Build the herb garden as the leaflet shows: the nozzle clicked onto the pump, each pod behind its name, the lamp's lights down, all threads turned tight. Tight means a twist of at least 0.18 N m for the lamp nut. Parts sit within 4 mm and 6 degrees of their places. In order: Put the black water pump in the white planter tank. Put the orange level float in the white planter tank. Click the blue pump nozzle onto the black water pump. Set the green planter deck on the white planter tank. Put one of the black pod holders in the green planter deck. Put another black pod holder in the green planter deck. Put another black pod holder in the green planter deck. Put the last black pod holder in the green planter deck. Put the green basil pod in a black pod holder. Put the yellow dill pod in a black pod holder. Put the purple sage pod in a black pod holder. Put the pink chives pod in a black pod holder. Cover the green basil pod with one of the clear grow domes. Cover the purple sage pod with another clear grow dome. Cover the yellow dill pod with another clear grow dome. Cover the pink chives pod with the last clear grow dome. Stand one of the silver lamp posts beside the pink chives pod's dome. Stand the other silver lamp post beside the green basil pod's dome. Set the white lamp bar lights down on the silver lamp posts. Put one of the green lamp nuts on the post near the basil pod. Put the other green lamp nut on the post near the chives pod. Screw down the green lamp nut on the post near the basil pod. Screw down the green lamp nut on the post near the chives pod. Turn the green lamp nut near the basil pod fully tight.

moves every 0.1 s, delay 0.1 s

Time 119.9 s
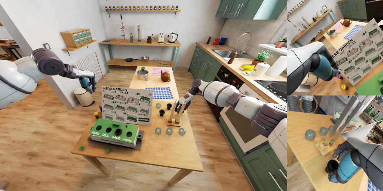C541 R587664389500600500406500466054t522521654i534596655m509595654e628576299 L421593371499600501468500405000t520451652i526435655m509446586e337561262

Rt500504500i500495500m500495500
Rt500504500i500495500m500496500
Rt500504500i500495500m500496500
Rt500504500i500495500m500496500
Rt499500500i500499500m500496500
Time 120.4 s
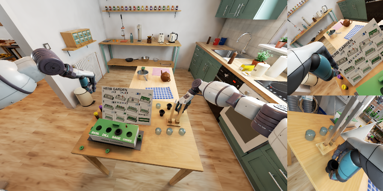C541 R587663389500600500406500466041t522527654i534588655m509588654e628576299 L421593371499600501468500405000t520451652i526435655m509446586e337561262

Rm500495501
Rt500504499i499498500m500500499
Rt501509498i499496499m500499499
R500499500
R500491500i500497499
R499483500i500497500m500498500
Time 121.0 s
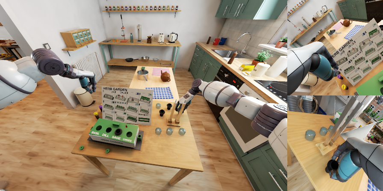C541 R586663389501600500406500466035t522531653i533585654m509587654e629576299 L421593371499600501468500405000t520451652i526435655m509446586e337561262

R494478502t500505500m500497499
R487479503t500506500m500496499 Li501502500
R473477503500499500500t500507499i499496499m500496499e498489506
R460476500500498500500t500508499m500495499e496488507
R452477494500497500500i499495499e496490506 Li500502499
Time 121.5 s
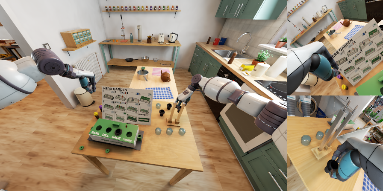C541 R581653390500600500406500466034t522531653i534585654m509586654e629572300 L420592371499600501468500405000t520451652i526435655m509446586e337561262

R450479488500497500500e497492504
R450483482499497501500t501508498m500495498e498495503
R451484480500496501500t501510498m500494498e498496503
R451485478500496501500t501511497i500495499e498496504
R451486475500496501500i500493498e497496504
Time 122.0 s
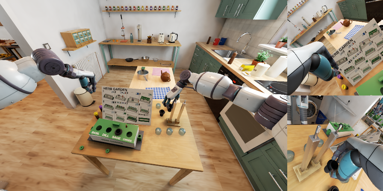C541 R552641382501600500409501459031t521532653i533584655m509583654e628567303 L421593371499600501468500405000t520451652i526435655m509446586e337561262

R452489473499496501500t501511498e495498504 Lt502497500
R453489472499496501500i499493499e493498505
R453491470500496501500e492499506
R453491469500495501500e491499507
R454492469500495501500e489500508
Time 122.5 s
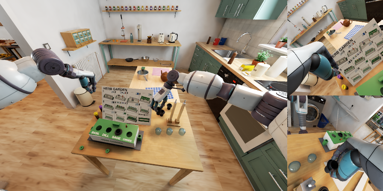C541 R526636367501600500412501452031t521532653i534584655m509583654e624565306 L421593371499600501468500405000t520451653i526435655m509446586e337561262

R455493468499496500500e488500509 Lt501498499
R455494466499496500500e486500510
R456495466500496501500e485501510
R456496465500496501500e484501510
R457497464500497501500e481502511
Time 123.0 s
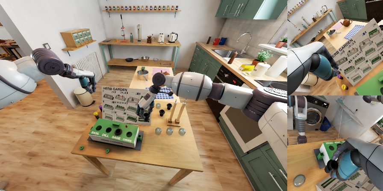C541 R502632349501600501416501446031t521532653i534584655m509583654e616565311 L421592371499600501468500405000t520451652i526435655m509446586e337561262

R457499464500497501500e479503511
R459501465499497501500e478503511
R465505469
R473508475
R485512485
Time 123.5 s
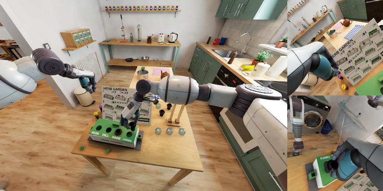C541 R483632333500600500419500442031t521532653i534584655m509583654e607566316 L421593371499600501468500405000t520451652i526435655m509446586e337561262

R494514494
R500510500
hold
R500500500t502511497i499492498m500497500
hold
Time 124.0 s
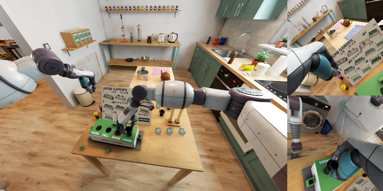C541 R478637329500600500419500442031t521532653i534584655m509583654e604570316 L421592371499600501468500405000t520451652i526435655m509446586e337561262

hold
hold
hold
R501501500501500501500
hold
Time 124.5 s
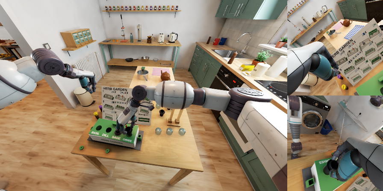C541 R478637329499600500419499442031t522532653i534584655m509583654e605570316 L421592371499600501468500405000t520451652i526435655m509446586e337561262

R500501499501500502500
R500501500
R500502500500500502500
R500501500500500502500
R500502499500500502500
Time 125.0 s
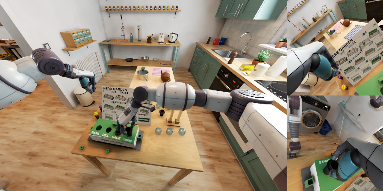C541 R478638329496600501419498442031t522532653i534584655m509583654e606571315 L421592371499600501468500405000t520451652i526435655m509446586e337561262

R500501499501500502500
R500502499
R500502500501500501500
R500504500500500501500
R500505500
